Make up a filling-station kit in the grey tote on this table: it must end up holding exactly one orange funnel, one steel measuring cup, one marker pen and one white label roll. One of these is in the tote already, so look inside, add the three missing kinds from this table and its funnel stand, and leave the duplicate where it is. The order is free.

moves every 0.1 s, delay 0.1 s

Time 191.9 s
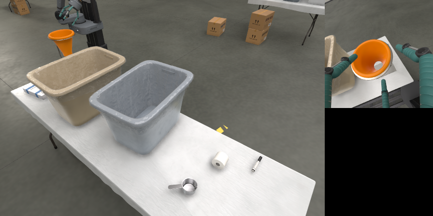C540 R273652741444566450419468549128e261592799

hold
R500498500
R500491500e500491500
R500483500e500482500
R500477500e500478500
R500474500e499478500
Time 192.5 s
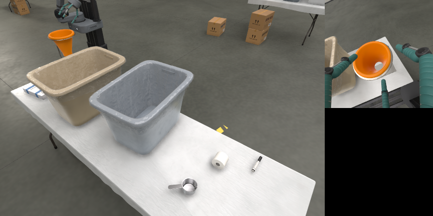C540 R273647741444566450419468549128e261588799

R500475500e499478500
R500478500e500479500
R500480500e501480500
R500481500e501480500
R500481500e500479500
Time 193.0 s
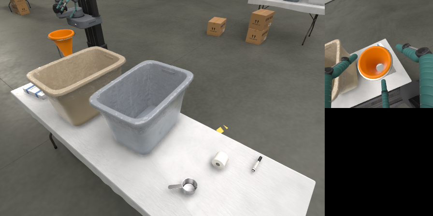C540 R273634741444566450419468549128e260576799

R500484500e501480500
R500492500e501487500
R500498500
hold
hold
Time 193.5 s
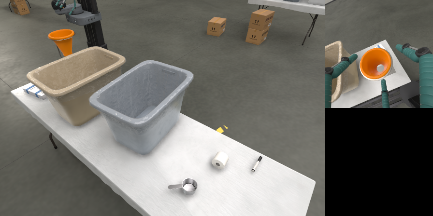C540 R273629741444566450419468549128e261568799

hold
hold
B500503500
B500508500
B500514500
B500519500
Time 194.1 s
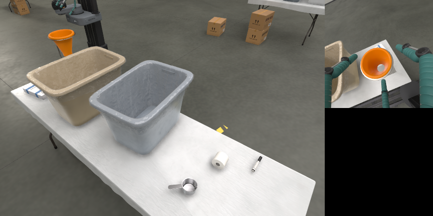C540 R274629740444566450419468549128e262568798

B500524500
B501529500
B501534500
B500538500
B500543500
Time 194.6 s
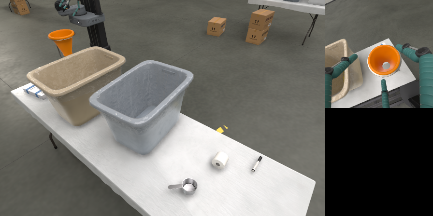C540 R286629730444566450419468549128e273568789

B500547499
B501550499
B501554500
B500558500
B500561500
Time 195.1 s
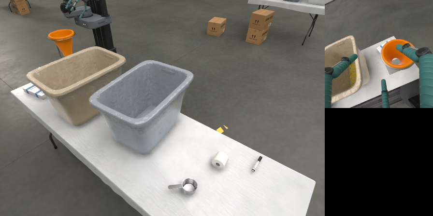C540 R307629713444566450419468549128e293568772

B501563500
B501566500
B500568499
B500571499
B501572500
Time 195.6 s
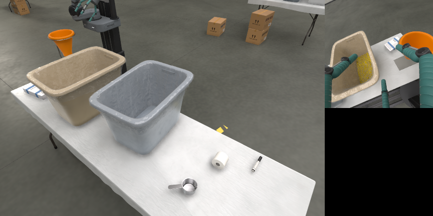C540 R335629690444566450419468549128e320568750

B501573500
B500573500
B500573500
B501573500
B501574499
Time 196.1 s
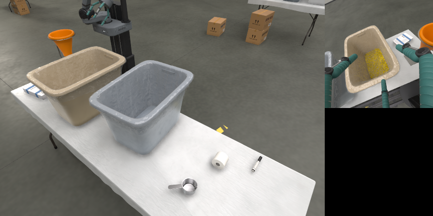C540 R366629665444566450419468549128e351568725

B500574499
B500572500
B500570500
B500569500
B501567500
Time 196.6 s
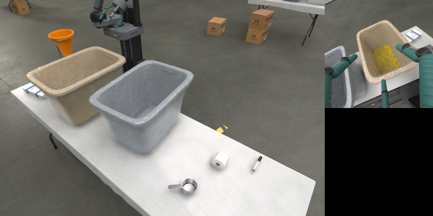C540 R397629639444566450419468549128e382568700

B501564500
B500561499
B500558499
B500555500
B500551500
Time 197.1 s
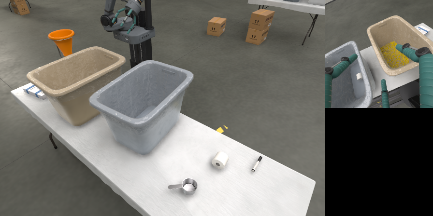C540 R423629618443566450419468549128e409568677

B500547500
B500543500
B500539500
B500534500
B500529500
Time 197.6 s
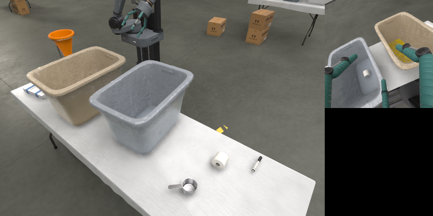C540 R442629603443566450419468549128e429568662

B500525500
B501520500
B500514500
B499509500
B500504500
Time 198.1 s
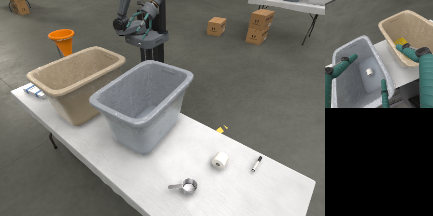C540 R451629595443566450419468549128e438568654

hold
hold
hold
hold
hold
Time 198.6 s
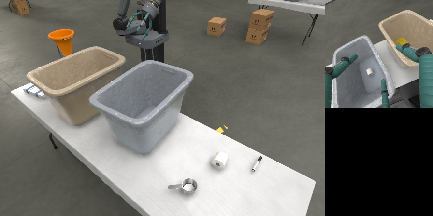C540 R451629595444566450419468549128e439568653

hold
hold
R485501504499505499497
R470503508498510498492
R457504511497514498500
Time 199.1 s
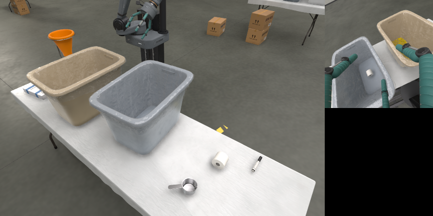C540 R447629596442566452421469554126e438568653

R448504513496516497492
R445505514496518497500
R446505515496518497494
R446505515496518497500
R446505514496518497494
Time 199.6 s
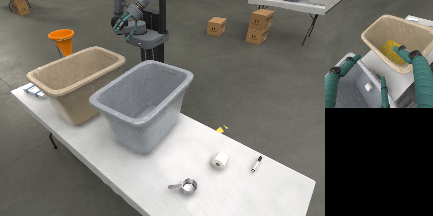C540 R419632604433566467440478577111e424566660

R446505515496518497500
R446505515496518498494
R447505516496518498500
R448505517495518497493
R448506518495518497500
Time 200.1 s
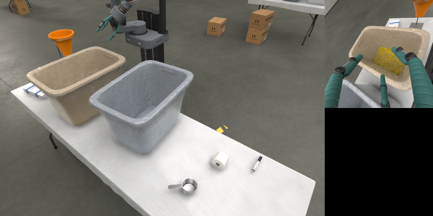C540 R389635612428568486470488594101e412565668

R448506519496518497493
R449507520496518497500
R450507521495517498494
R450508523495515499500
R451508524495511500494
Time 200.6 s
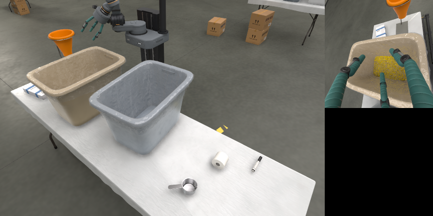C540 R361639624431572504503497600087e406565675

R451508525494509501500
R452508526494509501494
R453508527495509501500
R453509528495508501494
R454509529495508501500
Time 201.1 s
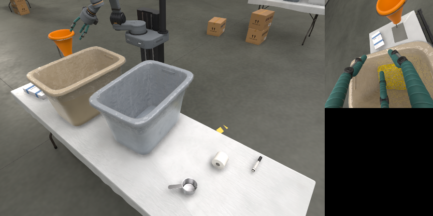C540 R334644639432573511522506597077e401565681

R455509530495508501494e485505509
R455509530495508501500
R455510532495508501494
R455511531494509501500
R456511530494509501494
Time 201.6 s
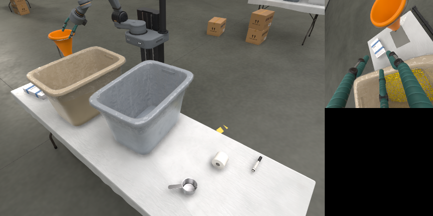C540 R310650657434574515538515591063e393568685

R455510531495508501500
R455510531495508502494
R455511531495508502500
R454511530496508502494
R453511529496507502500
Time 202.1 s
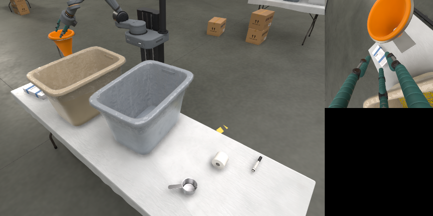C540 R286656674436575519553524581053e379573687

R454511529496506502494
R455511529496506502500
R456510528496506503496
R463509521497504503500
R474506514498503502500
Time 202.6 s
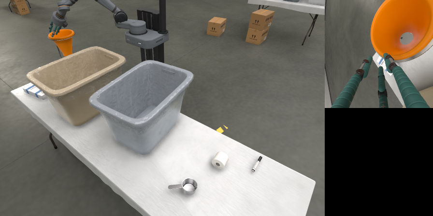C540 R262662691437575522562531572042e361582690

R486502506
hold
R499499498500499501500
hold
hold
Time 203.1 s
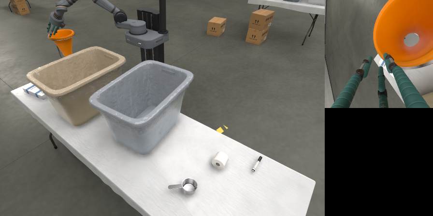C540 R257663693437574522563533570042e356586691

hold
hold
R501501500
R501503501
R500504503e500504504
R500505503
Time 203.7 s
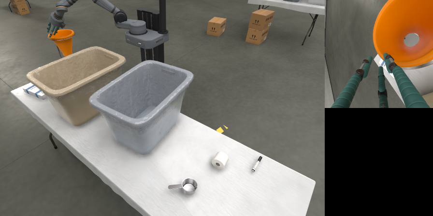C540 R257664694437574522563533570042e356586691

R501505503
R501505501
R501505500
R500505501
R500505501
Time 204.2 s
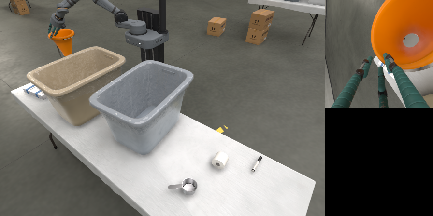C540 R257667695437574522563533570042e356588692

R500504501
R500504500
R500504500
R500505500
R500505500
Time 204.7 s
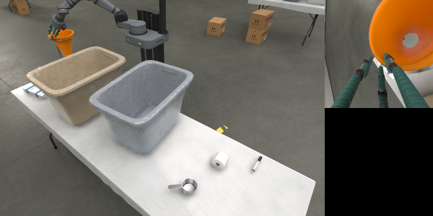C540 R257669695437574522563533570042e355589692

R500505500
R501505500
R501504500500500500460
R500500500500500500460
R500499501500500499460
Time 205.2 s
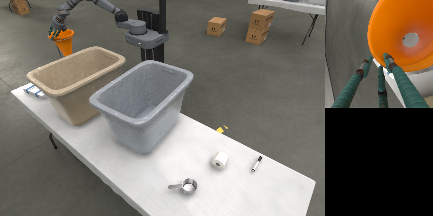C540 R257671695436574521562534570041e355590692

hold
hold
R500500500
hold
hold
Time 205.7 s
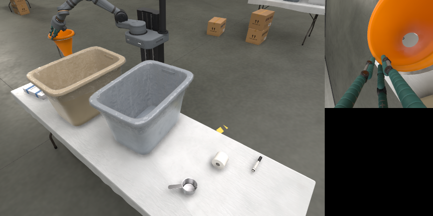C540 R257671695437574521563533570024e355589692

R500500500500501500500
hold
hold
hold
hold
R500487500
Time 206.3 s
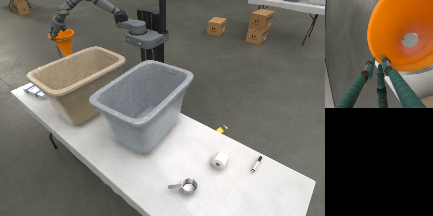C540 R257671695437574522563533570023e355590692

R500473500
R501461500
R500453499
R500449500
R500449499
